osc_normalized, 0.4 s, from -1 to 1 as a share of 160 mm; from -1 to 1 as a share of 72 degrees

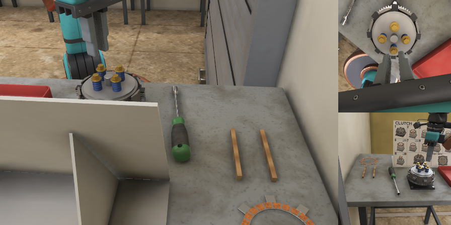R 543 167 147, 0 0 -100, 82 -58 0, 16. Camera 1064 285 391, -79 2 -61, 3 100 0

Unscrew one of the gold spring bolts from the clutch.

[-0.004, 0.003, -0.174, 0.002, -0.002, -0.019, 0.71]
